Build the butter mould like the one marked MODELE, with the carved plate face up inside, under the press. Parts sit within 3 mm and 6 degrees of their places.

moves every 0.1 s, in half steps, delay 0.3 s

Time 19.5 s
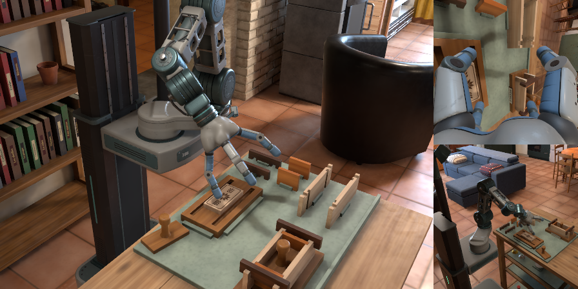C531 R525664494559576473506463407154t500414658i589500657m500586657r411500657e495580567

R584494521535490507500t500512500i488500500m500488500r511500500
R584498519535490507500t500511500i488500500m500488500r511500500
R586498520537490508500t500511500i488500500m500488500r511500500
R584502519537488508500t500512500i488500500m500488500r511500500
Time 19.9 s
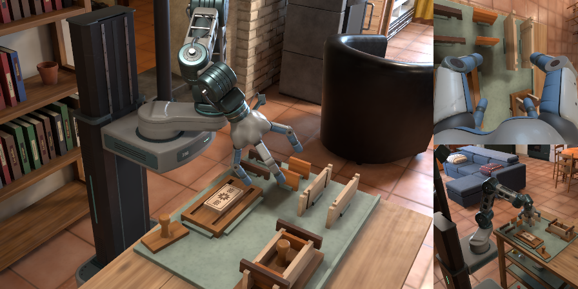C531 R542661499555584500515490402123t500430658i573500658m500572657r426500658e499581561

R580508520537488508500t500505500i488500500m500490500r511500500
R574514518538490506500t500505500i495500500m500495500r510500500
R565518515538490506500i495500500m500496500r505500500e527538385
R547524509534490505500t500501500i498500500m500498500r501500500e522540389
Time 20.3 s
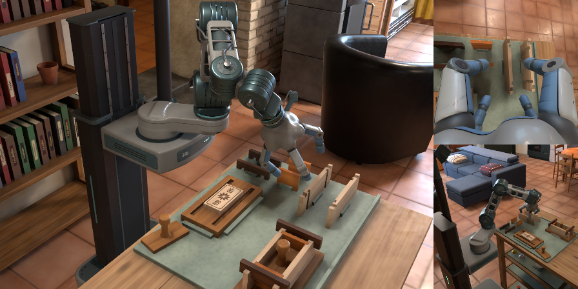C531 R560661504547584526523517404094t500445658i559500658m500558658r439500658e504585545

R532528506530492504500t500505499i492500499m500492499r506500499e517544403
R518528504520496502500t500501500i499500500m500499500r502500500e510534438
R508522503e504514474
R502512501t500498500i502500500r499500500
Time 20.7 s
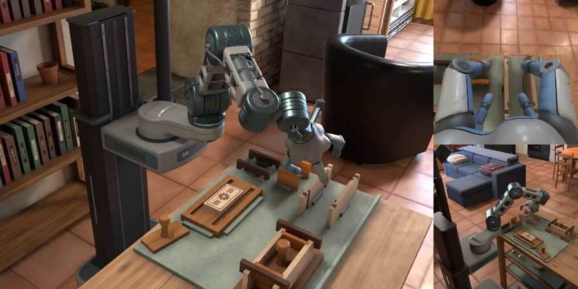C531 R571666508539577550528542413087t500447658i554500658m500553658r446500658e511593522

hold
hold
hold
hold
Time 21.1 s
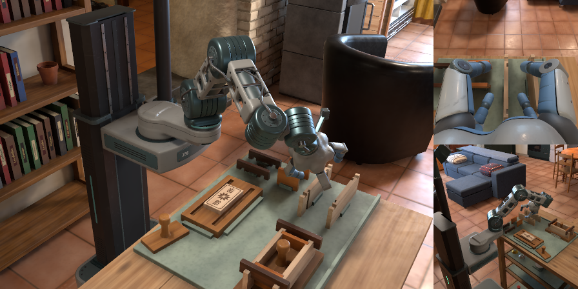C531 R573669508538574555528547417085t500448657i552500657m500552658r448500658e512597514

R498508499t500512500i488500500m500488500r512500500
R498516499
R500526500t500512500i488500500m500488500r512500500e497498495
R500532500t500512500i488500500m500487500r513500500
R498536499t500512500i488500500m500488500r512500500
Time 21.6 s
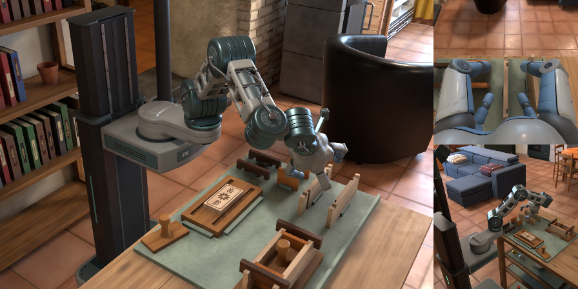C531 R573670508538574555528547416082t500450657i551500657m500550658r450500658e512597514

R500536500500502500500t500502500i498500500m500498500r502500500
R500532500t500504499i493500498m500493498r507500498
R498528499t500503500i495500500m500496500r504500500
R500520500t500504499i495500499m500494499r506500499
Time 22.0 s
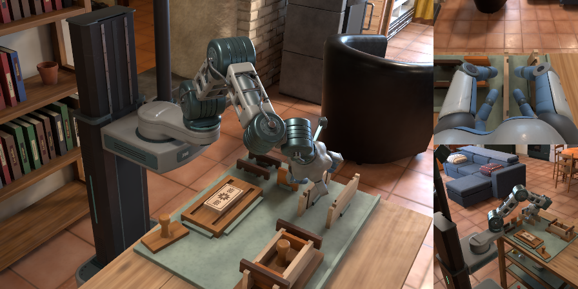C531 R573675508538574555528547417053t500464658i537500658m500536658r463500658e512598513

R502512501t500506498i492500497m500491497r509500497
Rt500499500i501500500m500501500r499500500
Rt500502500i497500499m500497499r503500499
R500500500t500504499i493500498m500494498r506500498
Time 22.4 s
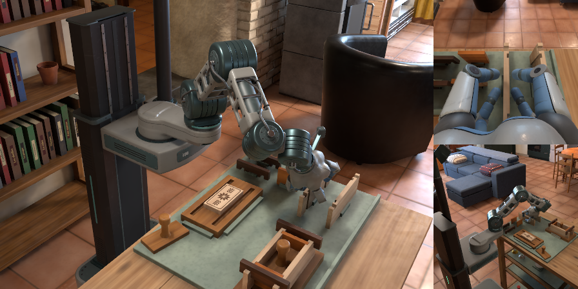C531 R573682508539574555528547416039t500470657i529500657m500529657r471500657e513599513

Rt500508497i489500496m500489496r511500496
Rt500497501i504500502m500504502r496500502
Rt500506502i497500503m500500503r500500503
Rt500506503i496500504m500507503r493500503
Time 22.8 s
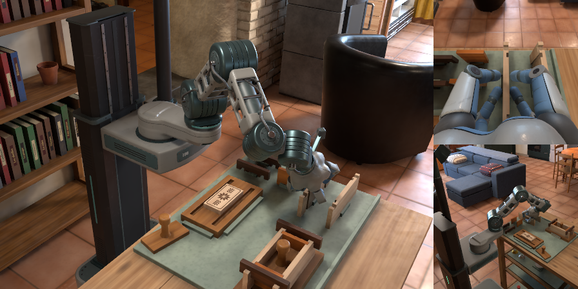C531 R573683508539574555528547416029t500475656i523500655m500523655r477500655e513599513

Rt500504501i498500501m500502501r498500501
Rt500507496i487500494m500484494r516500494
Rt500515489i474500483m500469484r531500484
Rt500521485i466500476m500462476r538500476
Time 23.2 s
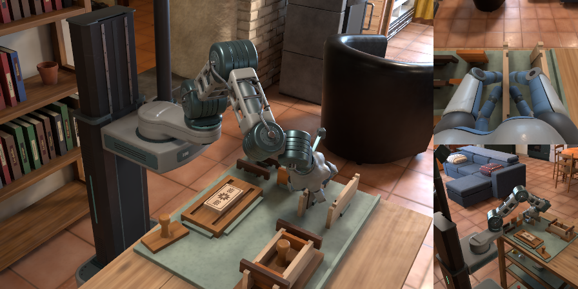C531 R573683508539574555528547416025t500480658i520500658m500524657r475500657e513599513

R500488500t500520488i468500478m500469480r531500480
R498466499t500518489i469500479
R485442499t500518490
R461424496
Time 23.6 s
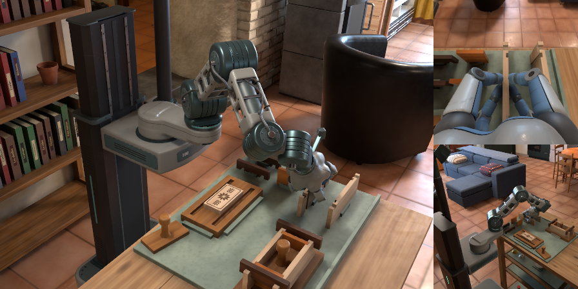C531 R573683508539574555528547416015t500483654i517500655m500517655r483500655e513599513

R432428495e446460503
R408448493e432458503
R391474491e423464502
R385492491e427472503
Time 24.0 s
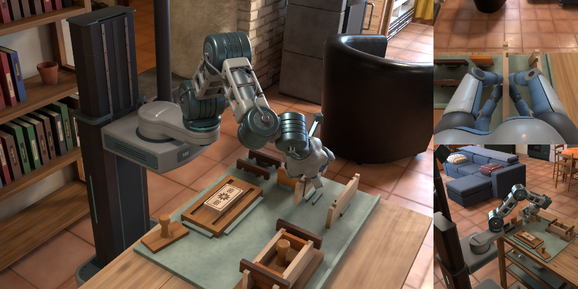C531 R568670507539575554527547416015t500483654i517500655m500517655r483500655e510595514

R381502490501498503500i469499479m501469479r530499480
R381506490
R380510492499498502500t500517490i469499478m501469479r531499479
R380512492i469499478m501469479r531499479
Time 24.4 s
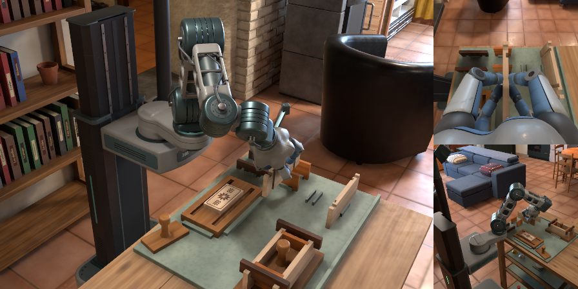C531 R546665506539574554527547416015t500483654i517500655m500517655r483500655e495587516

R385514492i469499479m501469479r531499480
R391516491i469499479m501469479r531498480
R408524493i469498479m501469479r531498480
R432532495t500517491i469498479m502469479r531498479
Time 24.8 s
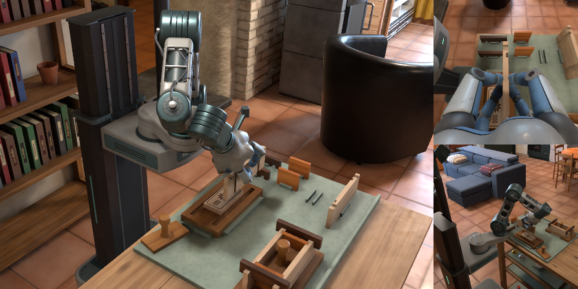C531 R524667504538575554528546416015t500483654i517500655m500517655r483500655e483584518

R459536497i469498479m502469479r531498479
R482534498i469498479m502469479r531498479
R496524501i469498479m502469479r531498479
R500510500i469498479m502469479r531498479
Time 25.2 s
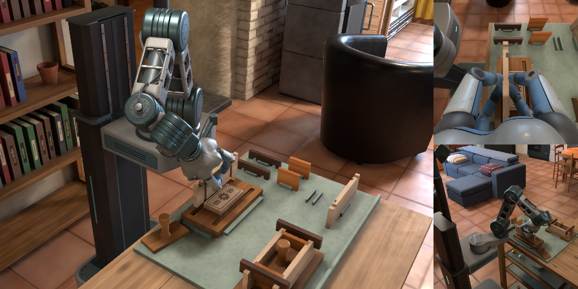C531 R504673502538575554528547416015t500483654i517500655m500517655r483500655e474583518

Ri469498479m502469479r531498479
Ri469498479m502469479r531498479
Ri469498479m502469479r531498479
Ri469497479m502469479r531497479
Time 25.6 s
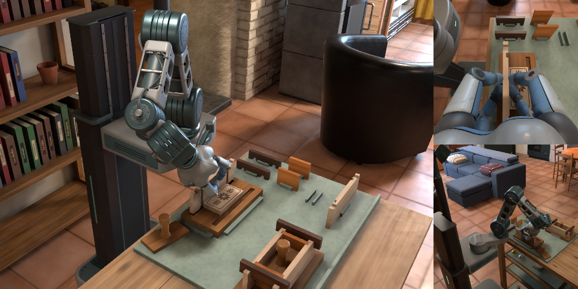C531 R503677502538575554528547416015t500483655i517500655m500517655r483500655e474584517

Ri469497479m502469479r531497479
Ri469497479m502469479r531497479
Ri469497479m502469479r531497479
Ri469497479m502469479r531497479
R500500500498500499500i469497479m502469479r531497479
R502502501496502499500i469497478m502469478r531497478
R502506501i469497478m503469478r531497478
R502508501t501517491i469497478m503469478r531497478
R500508500t501517491i469497478m503469478r531497478
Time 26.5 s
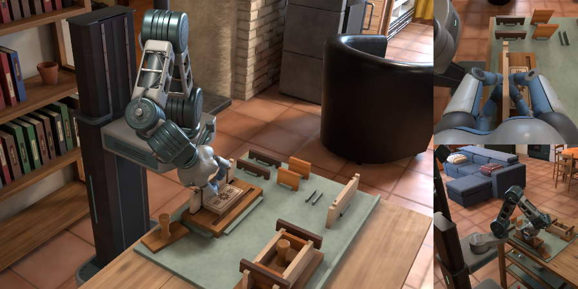C531 R503677502538575554528546416015t500483655i517500655m500517655r483500655e474583517

R500508500t501517491i469497478m503469478r531497478
R500510500t501517491i469497478m503469479r531497479
R500510500t501517491i469497478m503469479r531497479
R500508500t501517491i469497478m503469479r531497479
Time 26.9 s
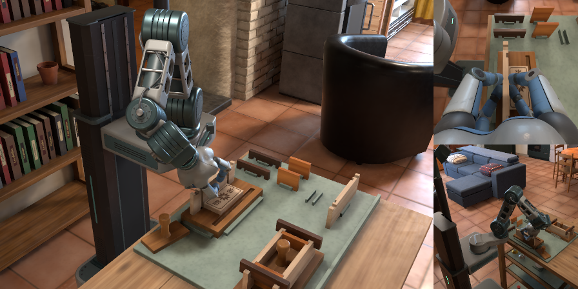C531 R503678502539576553527545415015t500483655i517500655m500517655r483500655e474583517

R500506500t501517491i468497478m503469479r531497479
Rt501517491i468497478m503469479r531497479
Rt501517491i468497478m503469479r531497479
Rt501517491i468496478m503469479r531496479
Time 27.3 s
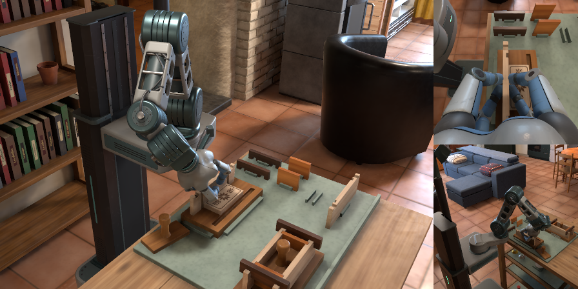C531 R503680502539576553527545415015t500483655i517500655m500517655r483500655e474584516

Rt501517491i468496478m503469479r531496479
Rt501517491i468496478m503469479r531496479
Rt500509496i483498491m502483491r517498491
R500502500t500501500i501500500m500501500r501500500
R500500500t500498500i502500500m500502500r498500500
Rt500496500i504500500m500504500r496500500
Rt500496499i503500499m500503499r496500499
R500498500t500497500
R500484500t500498500i502500500m500502500r498500500
R500466500t500498501i503500501m500503501r498500501
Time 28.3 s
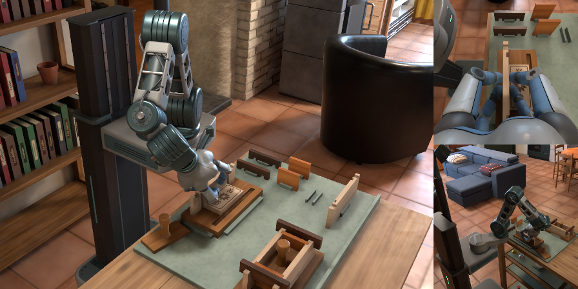C531 R503680502539576553527545415020t500481655i520500656m500520656r481500656e474584516

R509442499t500497502i504500502m500504502r496500502
R520420498498500499500t500496502i504500502m500504502r496500502
R545420498497500501500i504500501m500504501r496500501
R577440498494500504500t500497501m500503501r497500501
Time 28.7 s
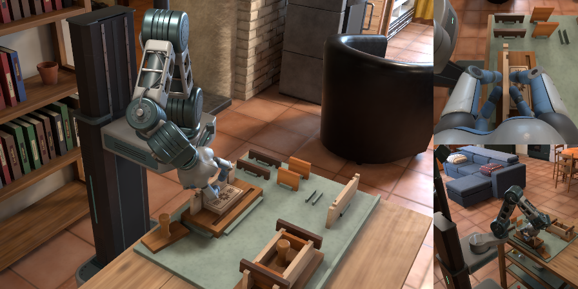C531 R503677502538576552527545415027t500477655i523500655m500523655r477500655e474583518

R602464496494500506500
R615478496489500507500t500499500e546500507
R616488494487500508500
R616494494484500510500
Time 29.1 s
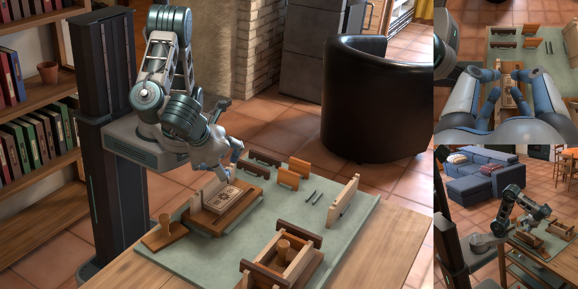C531 R512662502537579550526543413036t500473657i527500657m500527657r473500657e478582521

R618498495484500511500
R620498495481502513500
R618496495481502513500
R618496495482500511500
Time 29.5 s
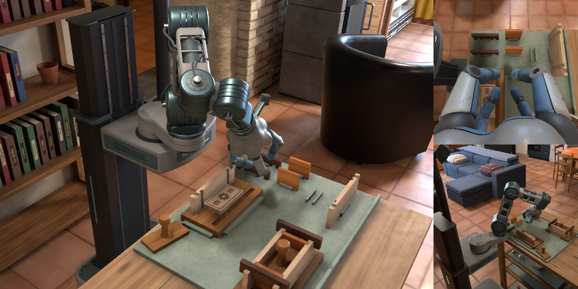C531 R535659500531585543524537410037t500472657i528500657m500528657r472500657e489582523

R620500495480500510500
R618504495480502510500
R615510496482502511500
R605522495484500510500
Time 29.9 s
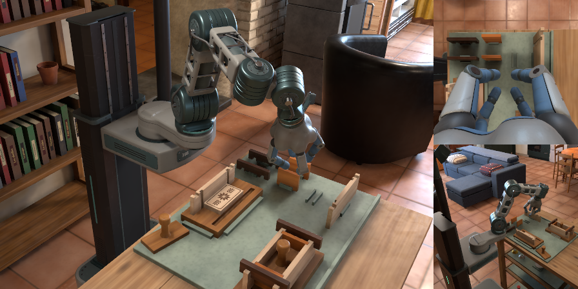C531 R559659499522592532521528406037t500472657i528500657m500528657r472500657e503585524

R586534495489500507500
R560542497492500504500
R535542497493500502500
R516534497
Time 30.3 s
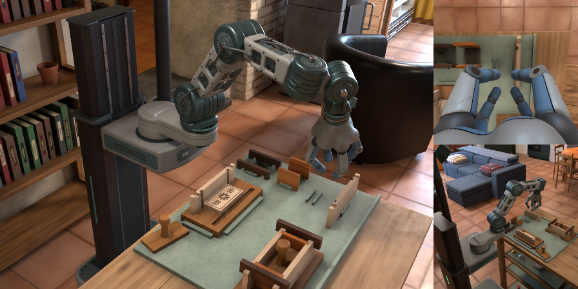C531 R581662498514597521518518403037t500472657i528500657m500528657r472500657e519592523

R506520500
R501510498
hold
hold
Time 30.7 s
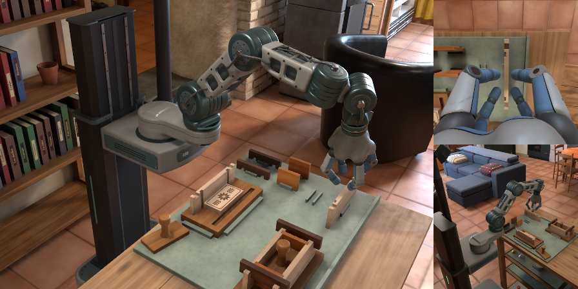C531 R590670497512598517518515403037t500472657i528500657m500528657r472500657e527595525

hold
hold
R500508500
R500518500
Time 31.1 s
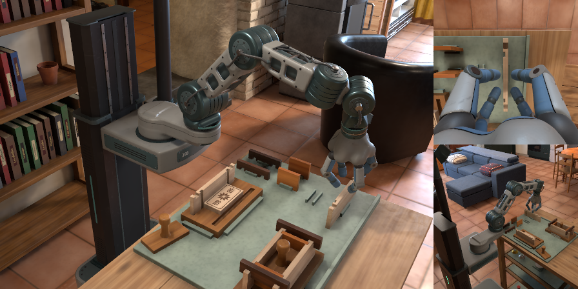C531 R590672497512598517518514403037t500472657i528500657m500528657r472500657e527595526

R499530502
R500536500
R500536500
R500532500
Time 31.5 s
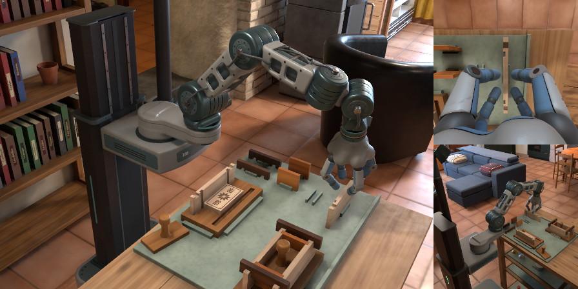C531 R590674497512598517518514403037t500472657i528500657m500528657r472500657e527595526

R500522500
R500514500
hold
hold
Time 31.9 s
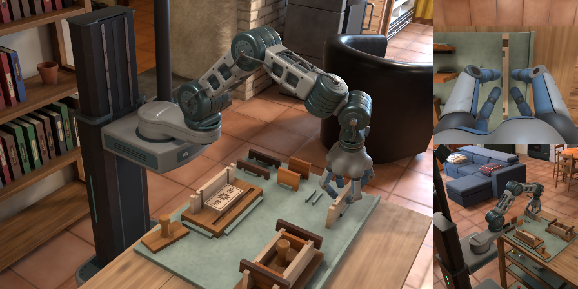C531 R590681497512598517518515403037t500472657i528500657m500528657r472500657e528596526

hold
Rt500506500i495500500m500494500r506500500
Rt500512500i489500500m500488500r511500500
Ri489500500m500489500r511500500
Rt500506497i490500496m500490496r510500496
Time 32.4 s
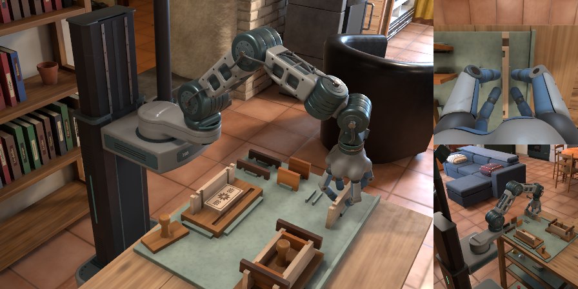C531 R590682497512598517518514403037t500472657i528500657m500528657r472500657e528596526

Rt500512493i481500490m500480489r520500489
Rt500515491i477500486m500475485r524500485
R500496500t500516491i476500485m500474484r525500484
R497476501t500518489i472500481m500470480r529500480
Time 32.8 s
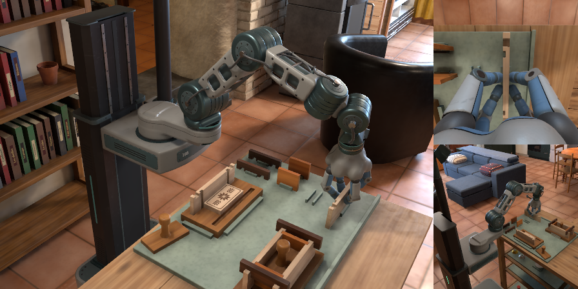C531 R590682497512598517518514403019t500481657i519500657m500519657r481500657e528596526

R494454500t500519489i471500481m500469479r531500480
R467438498t500520488i470500479m500468477r532500478
R434434495i469500479
R405446494m500467477
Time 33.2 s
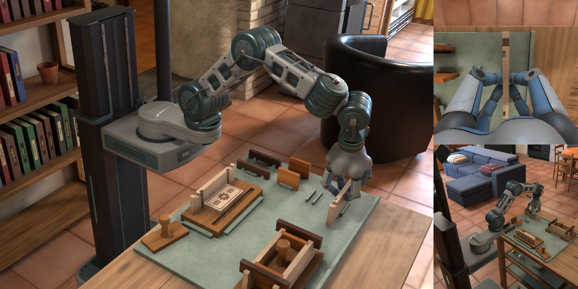C531 R590679497512598517518514403016t500483655i518500655m500517656r483500656e528596527

R390466495
R384484495
R382492495
R380496492e441474533
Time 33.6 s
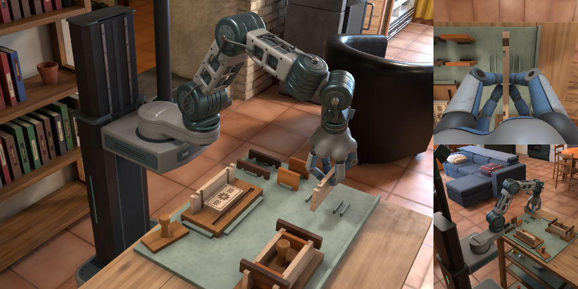C531 R575668496512598516518514403015t500483655i517500655m500517656r483500656e518588530

R380498492501500503500e444480534
R382498495
R380502494
R384510493
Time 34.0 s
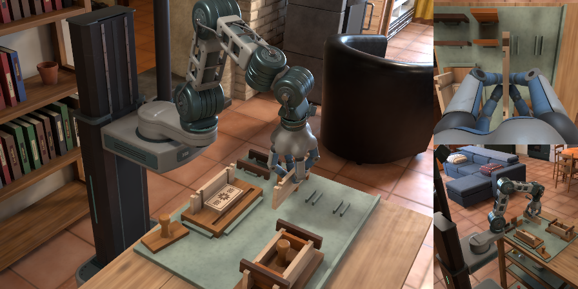C531 R551666495513598516518514403015t500483655i517500655m500517656r483500656e503581537

R397518493499500502500
R423532496
R451542496
R477540499
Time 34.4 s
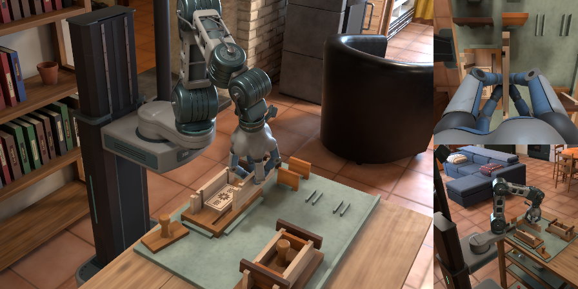C531 R527667494512598516518514403015t500483655i517500655m500517656r483500656e492578543

R494530500
R499516502
R500506500499500502500
hold
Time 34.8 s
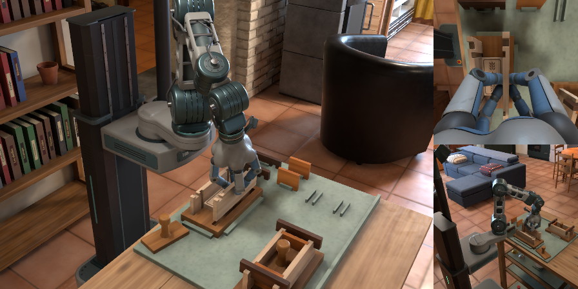C531 R518675493512598516518514403015t500483655i517500655m500517656r483500656e489578542

hold
hold
hold
R498500499496500499500
R496502499
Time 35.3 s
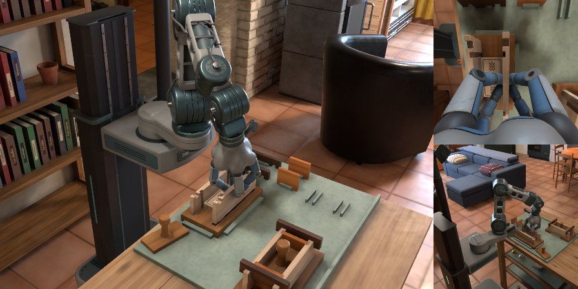C531 R518676493511598516518514403015t500483655i517500655m500517656r483500656e489578542

R497506501
R500510500
R500510500
R500508500
R500508500
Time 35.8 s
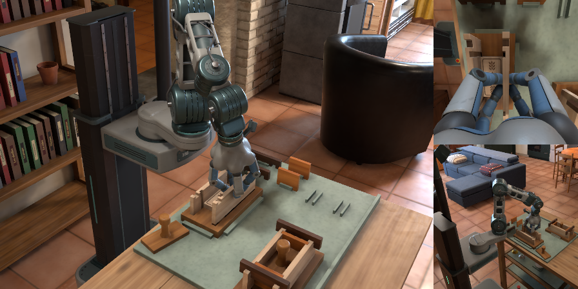C531 R518677493512598514518512402015t500483655i517500655m500517656r483500656e489578542

R500510500
R500508500
R500504500
Rt500519489i469499479m500467476r532499477
